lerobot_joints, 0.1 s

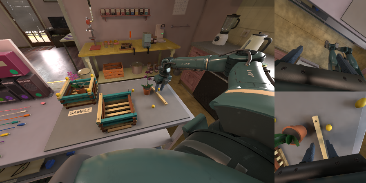R joints 96 72 -115 87 -80 69 20, 449 -443 62, 2 13 -99, -15 -98 -13, 36. L joints 140 92 -130 132 -84 99 -139, 297 358 190, -1 0 -100, -1 -100 0, 110. Torso joints 432. Base. Head -31 43. Camera 100 -43 515, 62 -38 -68, -52 -85 0
{"right_j1.pos": 96.4, "right_j2.pos": 71.9, "right_j3.pos": -114.6, "right_j4.pos": 86.7, "right_j5.pos": -79.5, "right_j6.pos": 69.3, "right_j7.pos": 20.3, "right_grip.pos": 33, "left_j1.pos": 140.2, "left_j2.pos": 91.8, "left_j3.pos": -130.1, "left_j4.pos": 132.4, "left_j5.pos": -83.9, "left_j6.pos": 98.7, "left_j7.pos": -138.7, "left_grip.pos": 100, "t1.pos": 431.6, "forward.pos": 0.0, "left.pos": 0.0, "turn_left.pos": 0.0, "pan.pos": -31.4, "tilt.pos": 43.0}

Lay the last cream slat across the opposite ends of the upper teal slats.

{"right_j1.pos": 94.1, "right_j2.pos": 71.1, "right_j3.pos": -114.9, "right_j4.pos": 85.8, "right_j5.pos": -79.5, "right_j6.pos": 66.7, "right_j7.pos": 19.8, "right_grip.pos": 33, "left_j1.pos": 140.2, "left_j2.pos": 91.8, "left_j3.pos": -130.1, "left_j4.pos": 132.4, "left_j5.pos": -83.9, "left_j6.pos": 98.7, "left_j7.pos": -138.7, "left_grip.pos": 100, "t1.pos": 431.6, "forward.pos": 0.1, "left.pos": 0.2, "turn_left.pos": 0.0, "pan.pos": -31.5, "tilt.pos": 43.0}
